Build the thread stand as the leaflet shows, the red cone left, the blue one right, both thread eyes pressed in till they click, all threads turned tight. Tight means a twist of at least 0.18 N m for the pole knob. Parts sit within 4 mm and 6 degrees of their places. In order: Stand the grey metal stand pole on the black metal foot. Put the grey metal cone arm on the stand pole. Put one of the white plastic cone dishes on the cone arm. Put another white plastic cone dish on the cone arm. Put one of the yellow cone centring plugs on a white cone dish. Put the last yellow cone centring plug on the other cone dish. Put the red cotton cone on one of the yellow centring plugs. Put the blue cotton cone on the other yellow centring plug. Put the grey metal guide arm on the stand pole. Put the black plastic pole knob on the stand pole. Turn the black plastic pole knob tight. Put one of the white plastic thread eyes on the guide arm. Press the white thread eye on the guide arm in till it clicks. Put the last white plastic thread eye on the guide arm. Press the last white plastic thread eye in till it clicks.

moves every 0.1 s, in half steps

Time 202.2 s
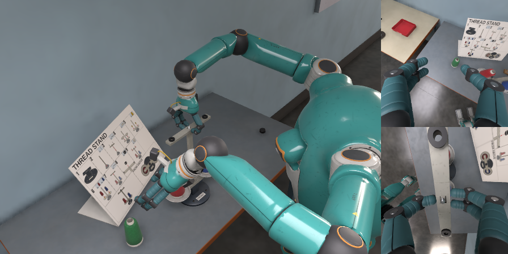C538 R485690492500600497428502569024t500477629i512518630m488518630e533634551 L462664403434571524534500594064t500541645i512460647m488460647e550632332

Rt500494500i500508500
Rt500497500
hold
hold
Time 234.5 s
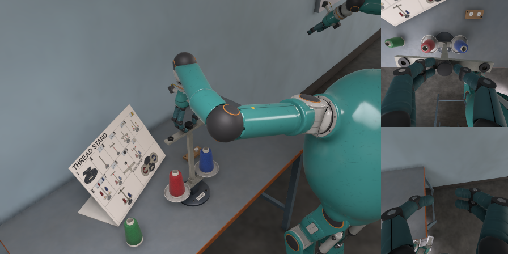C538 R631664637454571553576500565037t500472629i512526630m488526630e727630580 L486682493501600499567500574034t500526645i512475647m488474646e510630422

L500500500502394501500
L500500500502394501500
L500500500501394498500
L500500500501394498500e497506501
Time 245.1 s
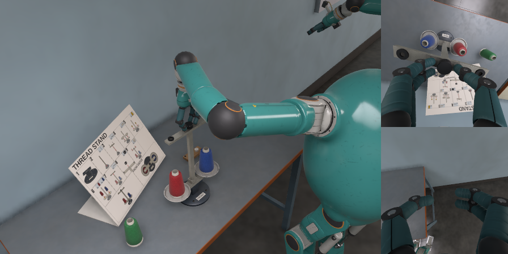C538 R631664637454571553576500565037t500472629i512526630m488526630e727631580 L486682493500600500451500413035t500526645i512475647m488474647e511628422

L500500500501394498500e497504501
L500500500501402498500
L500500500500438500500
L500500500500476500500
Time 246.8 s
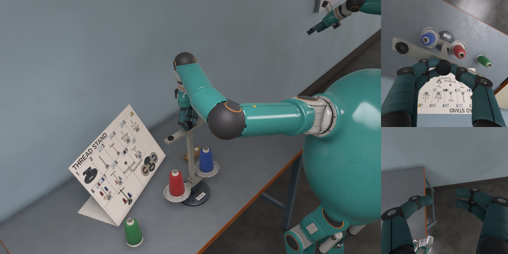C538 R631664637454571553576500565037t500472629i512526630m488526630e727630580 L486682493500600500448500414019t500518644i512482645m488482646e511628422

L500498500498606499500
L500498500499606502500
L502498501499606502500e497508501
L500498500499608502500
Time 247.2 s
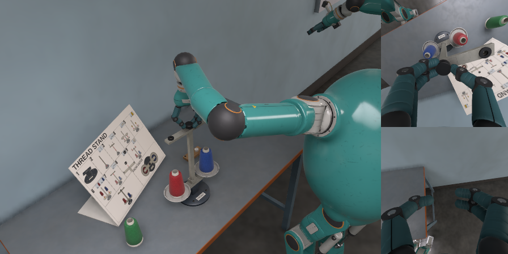C538 R631664637454571553576500565037t500472629i512526630m488526630e727631580 L486682493500600500403500477019t500518644i512482645m488482646e511628422

L500498500499608502500
L501498498499606502500
L500498500499606502500
L500498500499606502500
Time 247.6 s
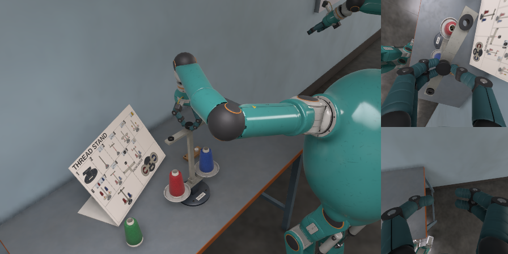C538 R631664637454571554576500565037t500472629i512526630m488526630e727631580 L486682493500600500415500553019t500518644i512482645m488482646e511628422

L500498500499606502500
L502498501500606500500
L500498500500606500500e496508499
L500498500499608502500
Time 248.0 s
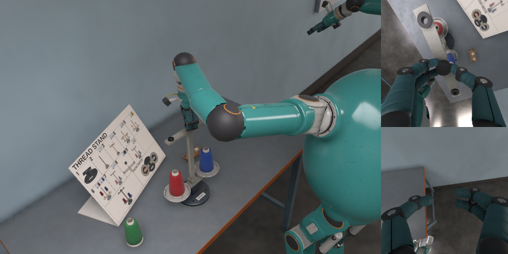C538 R630664637454571554576500565037t500472629i512526630m488526630e727631580 L486682493501600500478500597019t500518644i512482645m488482646e511629422

L500498500499608502500
L500500500500606500500
L502500501500606500500
L500500500500606500500
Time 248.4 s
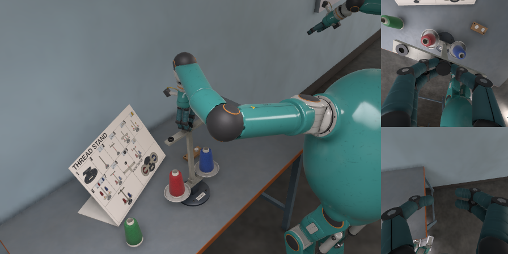C538 R630664637454571553576500565037t500472629i512526630m488526630e727630580 L486682493501600500545500589019t500518644i512482645m488482646e511629422

L500498500500606500500
L500498500502606501500
L500498500502606501500e499506497
L500498500500606500500
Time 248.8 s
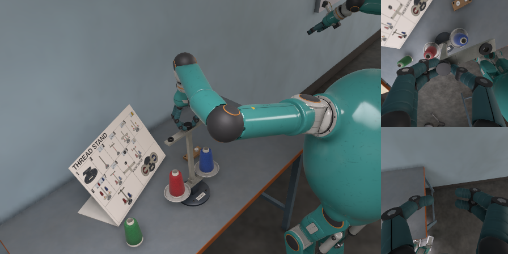C538 R630664637454571553576500565037t500472629i512526630m488526630e727630580 L486682493500600500598500521019t500518644i512482645m488482646e511630422

L502498501500606500500
L500498500500606500500
L500498500500606500500
L500500500500606500500
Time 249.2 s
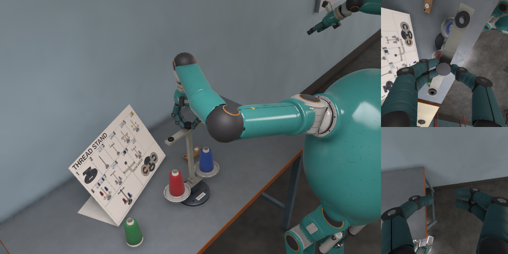C538 R630664637454571553576500565037t500472629i512526630m488526630e727630580 L486682493500600500584500445019t500518644i512482645m488482646e511630422

L503500499499606502500
L503498499497598501500e497506501
L500498500498562499500
L499498502500524500500
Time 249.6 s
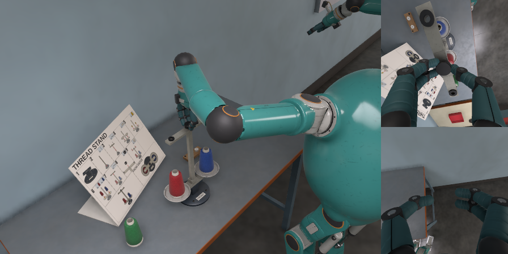C538 R630664637454571553576500565037t500472629i512526630m488526630e727631580 L486682493500600500541500409019t500518644i512482645m488482646e510630422

hold
hold
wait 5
Lt500486495i500510497m500511497
Lt500499500i500501500m500501500
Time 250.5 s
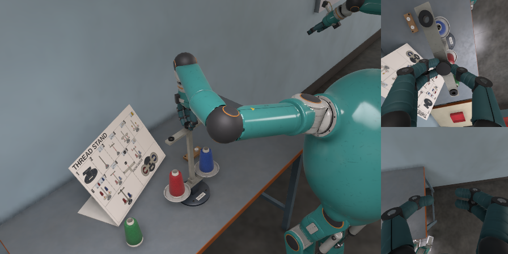C538 R631664637454571553576500565037t500472629i512526630m488526630e727630580 L486682493500600500541500409020t500519644i512482646m488482646e510630422

Lt500501500i500499500m500499500
L501498498t500502500i500498500m500498500
Lt500503499i500497499m500497499
Li500497500m500497500
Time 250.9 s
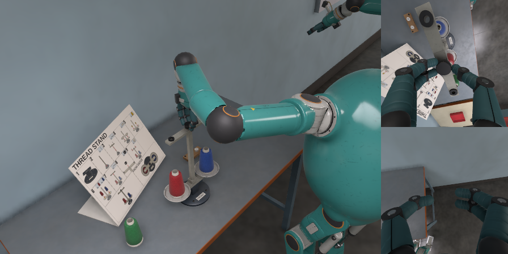C538 R631664637454571553576500565037t500472629i512526630m488526630e727630580 L486682493500600500541500409025t500522645i512479646m488479646e510630422

Lt500503500i500497500m500497500
hold
L500500500500476500500i500498500m500498500
L500500500501434498500t500502501i500498501m500498501
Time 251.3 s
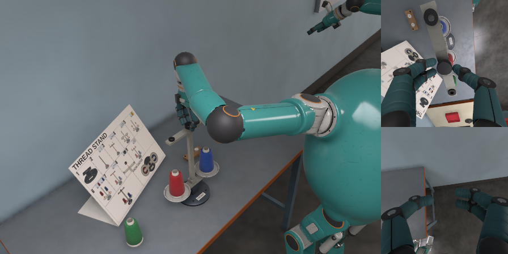C538 R631664637454571553576500565037t500472629i512526630m488526630e727630580 L486682493500600500553500415031t500524645i512476646m488477646e510630422

L500500500501406498500
L498500499500396500500
L499500502500394500500t500501500i500499500m500499500
L500500500501394498500
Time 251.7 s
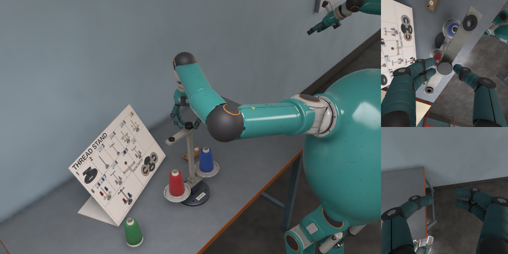C538 R631664637454571553576500565037t500472629i512526630m488526630e727630580 L486682493500600500594500466034t500526645i512475647m488475647e511629422

L500500500501394498500e498504499
L500500500500394500500
L499500502500394500500
L500502500500394500500
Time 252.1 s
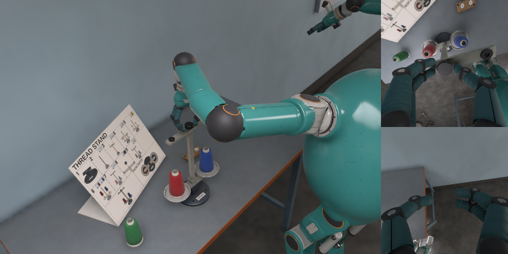C538 R631664637454571553576500565037t500472629i512526630m488526630e727630580 L486682493501600500586500551035t500526645i512475646m488475647e510630422

L500500500500394500500
L500498500500394500500
L500498500502394501500
L500500500502394501500e501504498
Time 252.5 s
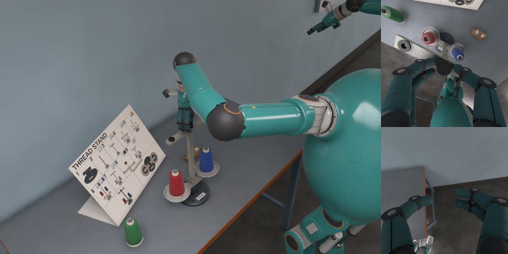C538 R631664637454571553576500565037t500472629i512526630m488526630e727630580 L486682493500600500533500594035t500526645i512475646m488475647e511629422

L501500498501394498500
L500500500501394498500
L500498500500394500500
L500500500500396500500
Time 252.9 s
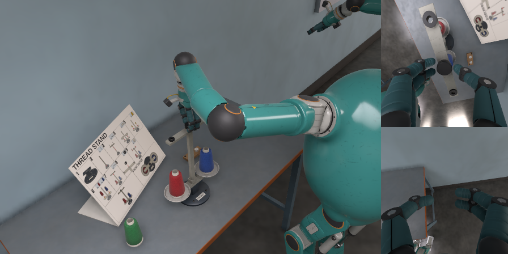C538 R631664637454571554576500565037t500472629i512526630m488526630e727631580 L486682493500600500456500590035t500526645i512475646m488475647e511629422

L500500500500396500500
L500502500501394498500e498502499
L500500500501394498500
L500498500500394500500
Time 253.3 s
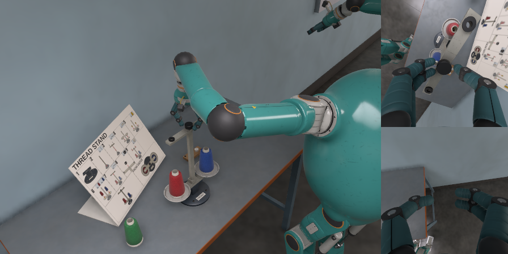C538 R631664637454571554576500565037t500472629i512526630m488526630e727630580 L486682493500600501406500533035t500526645i512475646m488475647e511629421

L500502500500394500500
L500500500500394500500
L500500500500394500500
L500500500501394498500e499502502
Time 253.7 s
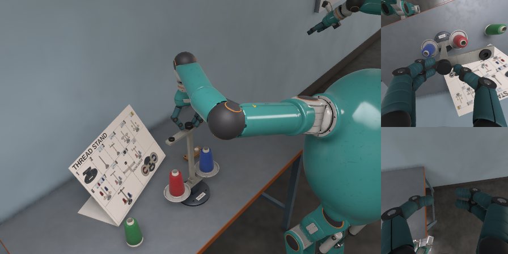C538 R631664637454571553576500565037t500472629i512526630m488526630e727630580 L486682493500600499415500448035t500526645i512475646m488475647e511628422

L500500500503394499500
L500500500500394500500
L500500500500394500500
L500500500501394498500
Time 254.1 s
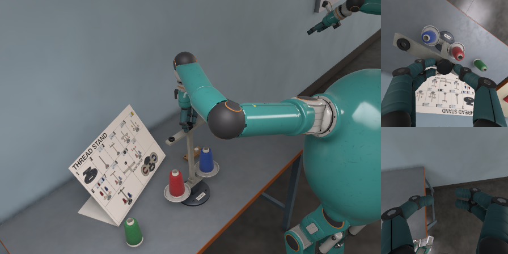C538 R631664637454571553576500565037t500472629i512526630m488526630e727630580 L486682493500600500477500403035t500526645i512475646m488475647e511628422

L500500500501418498500
L500500500500460500500
hold
hold
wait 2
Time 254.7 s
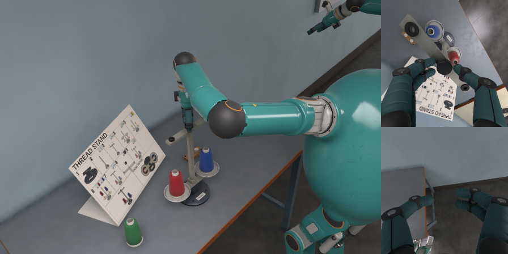C538 R631664637454571553576500565037t500472629i512526630m488526630e727631580 L486682493500600499505499400035t500526645i512475646m488475647e512627422

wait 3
Lt500492500i500508500m500509500
Lt500497499i500502499m500503499
Lt500488496i500509497m500510497
Lt500496500i500505500m500505500
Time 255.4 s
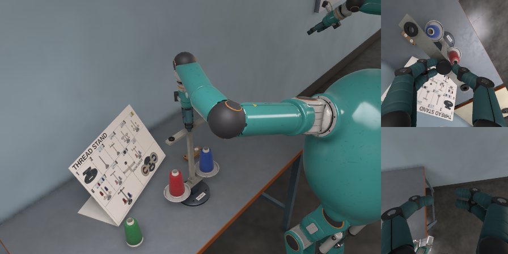C538 R631664637454571553576500565037t500472629i512526630m488526630e727631580 L486682493500600499505499400023t500520644i512480645m488480646e512627422

Lt500502501i500503501m500499501
Lt500493498i500504499m500505498
Lt500481492i500512495m500514494
Lt500476489i500515494m500517493
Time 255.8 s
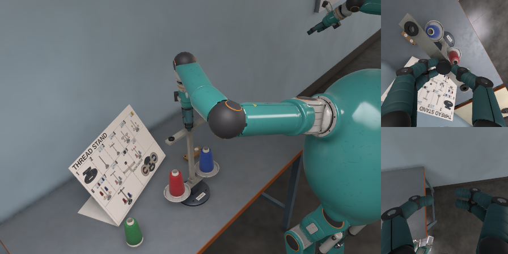C538 R631664637454571553576500565037t500472629i512526630m488526630e727631580 L486682493500600499505499400021t500519644i512481646m488482645e512627422

L499500502500522500500i500516494e498508496
L500500500500562500500t500477489i500518493m500518493
L500500500500590500500m500519493
L500500500499598502500t500477489i500519493
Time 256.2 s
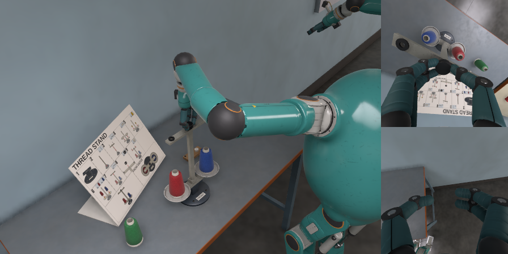C538 R631664637454571553576500565037t500472629i512526630m488526630e727631580 L486682493500600500458500409020t500518644i512481645m488482645e511628422

L500500500499598502500
L500500500500598500500
L500500500500600500500
L500500500499600502500t500482493i500514495m500514495
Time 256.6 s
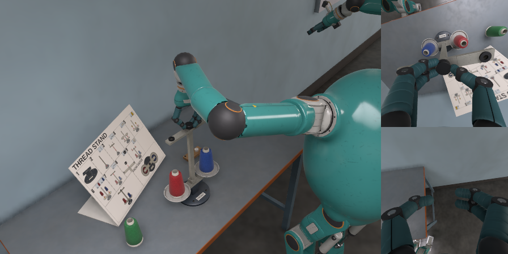C538 R631664637454571553576500565037t500472629i512526630m488526630e727631580 L486682493500600500408500461019t500518644i512482645m488482645e511628422

L500500500499598502500e497508501
L500500500500598500500
L500500500500600500500
L501500498499598502500
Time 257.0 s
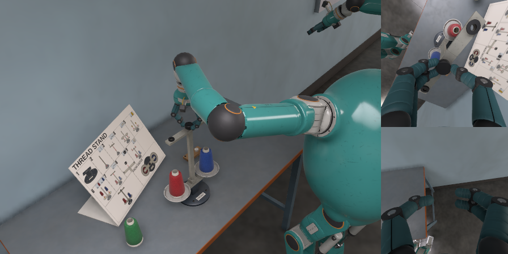C538 R631664637454571553576500565037t500472629i512526630m488526630e727631580 L486682493500600501403500524020t500519644i512482645m488482646e511629421

L500502500499600502500
L500502500497600501500
L500500500497600501500
L500500500500600500500
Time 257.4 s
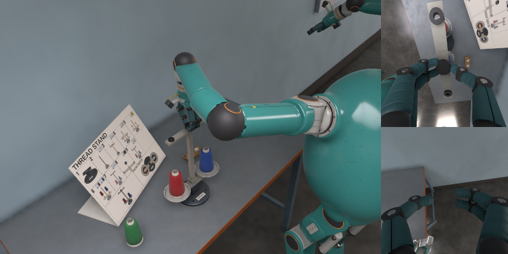C538 R631664637454571553576500565037t500472629i512526630m488526630e727631580 L486682493500600500453500588020t500519644i512482645m488482645e511629422

L500502500500600500500
L500502500500598500500e497508498
L500500500500576500500
L500500500500538500500t500479490i500516494m500516494
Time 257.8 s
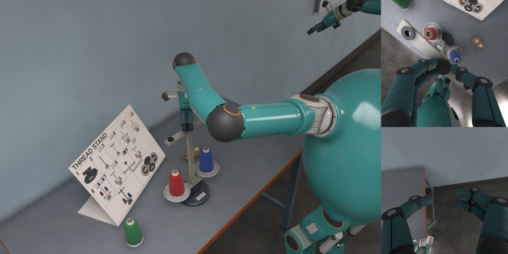C538 R631664637454571553576500565037t500472629i512526630m488526630e727630580 L486682493501600500512500599020t500519644i512481646m488482645e511629422

hold
Lt500477489i500517493m500517494
Lt500475488i500520492m500519493
Lt500474487m500520492
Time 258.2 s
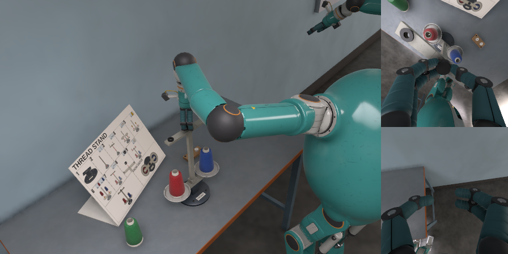C538 R631664637454571553576500565037t500472629i512526630m488526630e727631580 L486682493501600500513500599019t500519644i512481646m488482646e511629422

hold
L500500500500522500500
L500500500500558500500
L500500500500564500500
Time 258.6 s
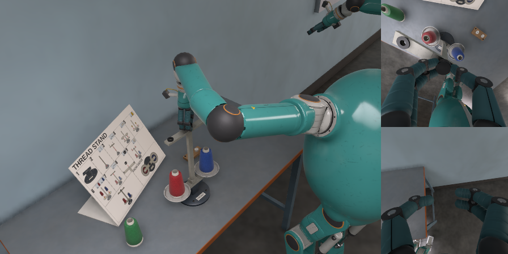C538 R631664637454571553576500565037t500472629i512526630m488526630e727631580 L486682493501600500538500592019t500518644i512481646m488483646e511629422

L500500500500536500500
hold
hold
L499502502500538500500i500521491
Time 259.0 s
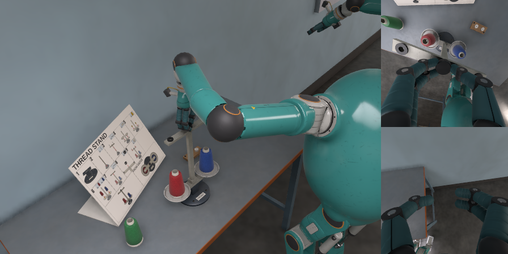C538 R631664637454571553576500565037t500472629i512526630m488526630e727631580 L486682493501600500549500587019t500518644i512481646m488483645e511629422

L500502500500572500500
L498500499500554500500
L498500499502520501500
L499500502i500522491m500518493
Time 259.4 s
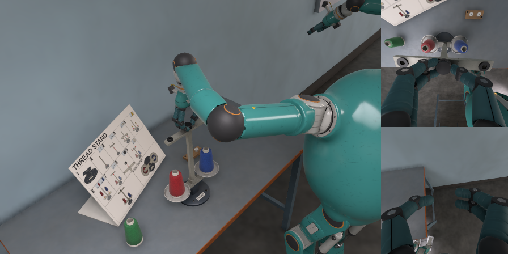C538 R631664637454571553576500565037t500472629i512526630m488526630e727631580 L486682492501600500573500568019t500518644i512481646m488484645e511629422

hold
hold
hold
L499500502500540500500
L499500502500574500500
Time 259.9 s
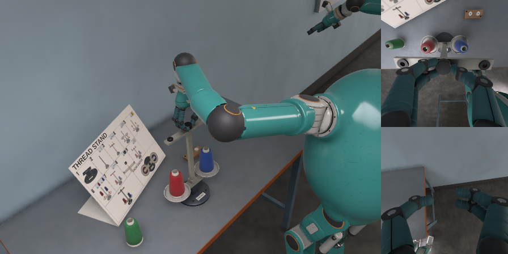C538 R631664637454571553576500565037t500472629i512526630m488526630e727631580 L486682493500600500580500560019t500518644i512481646m488484645e511629422

L500500500500556500500
L500500500t500477489i500521492m500511496
L499500502500504500500t500474487i500523490m500513495
L499500502
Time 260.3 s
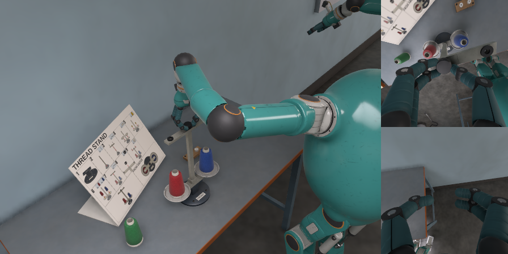C538 R631664637454571553576500565037t500472629i512526630m488526630e727630580 L486682493500600500592500539018t500518644i512480646m488486645e511629422

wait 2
Lt500486495i500512496m500507498
Lt500501500i500501500m500501500
Lt500502500i500499500m500499500
Lt500502500i500497500m500497500
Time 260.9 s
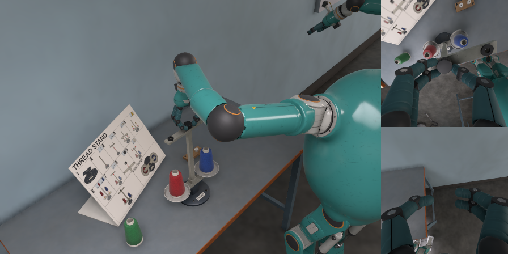C538 R631664637454571553576500565037t500472629i512526630m488526630e727631580 L486682493500600500592500539022t500521645i512479646m488485645e511629422

Lt500502500i500496500m500496500
Lt500505500i500494500m500490500
Lt500506500i500496500m500490500
Lm500492501
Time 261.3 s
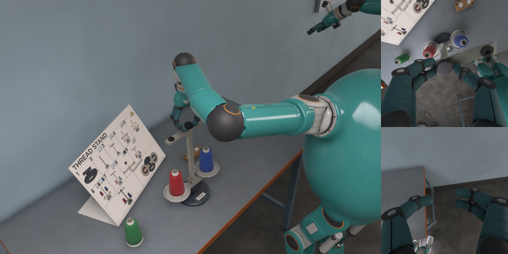C538 R631664637454571553576500565037t500472629i512526630m488526630e727631580 L486682493500600500592500538034t500526645i512474646m488476645e511629422

hold
Lt500501501
hold
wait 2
L500478500
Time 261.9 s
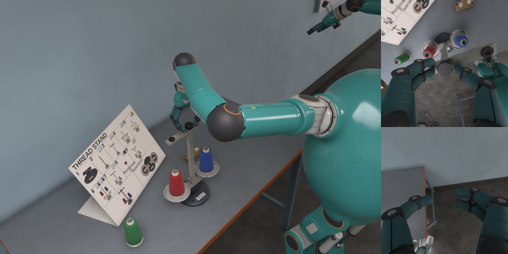C538 R631664637454571553576500565037t500472629i512526630m488526630e727631580 L486682493500600500592500538038t500528646i512473646m488473646e511629422

L499454502
L487436518504500501500
L475432536508502503500
L461446556514502505500
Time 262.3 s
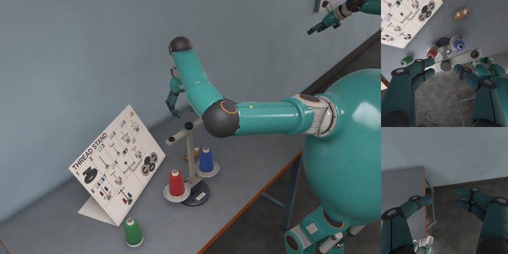C538 R631664637454571554576500565037t500472629i512526630m488526630e727630580 L483670497499600503593500538038t500528646i512473646m488473646e508629426

L450462572520504509500
L449476581522504510500
L451480585525504510500
L456486589525502510500
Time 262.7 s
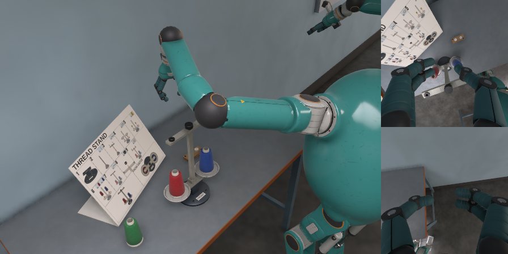C538 R631664637454571553576500565037t500472629i512526630m488526630e727631580 L471663516493597522594499535038t500528646i512473646m488473646e503630436

L466488591524502512500
L483490595525504510500e489498541
L499492597526504511500e492498533
L521494592526502511500e495498525
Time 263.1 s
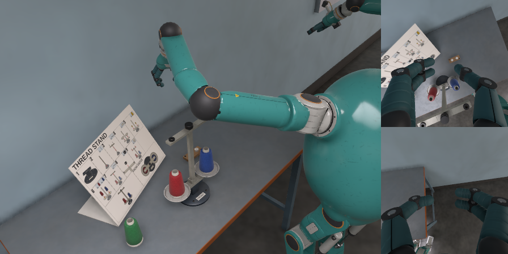C538 R630664637454571553576500565037t500472629i512526630m488526630e727630580 L469661537487591539594500533038t500528646i512473646m488473646e500630446

L542500590525502510500
L561496581526504508500
L570502571526504508500
L579504562526504508500
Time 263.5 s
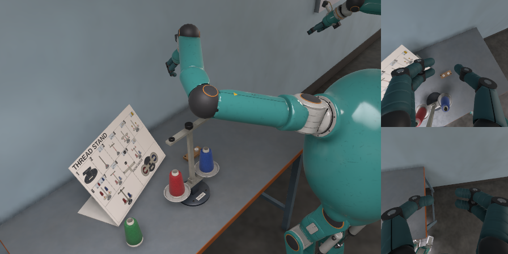C538 R631664637454571553576500565037t500472629i512526630m488526630e727631580 L482661555482582555595500531038t500528646i512473646m488473646e499631449

L584506558524504507500
L584510551523504506500
L579514545520504506500
L559514534512502504500
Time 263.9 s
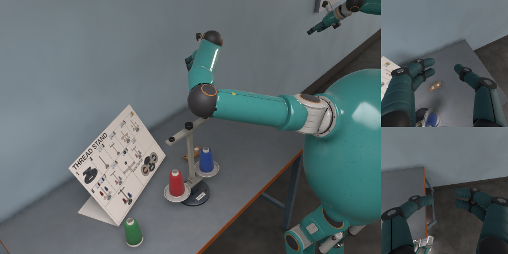C538 R631664637454571553576500565037t500472629i512526630m488526630e727631580 L499663565480571567596500528038t500528646i512473646m488473646e498632451

L540514523
L519510511
hold
hold
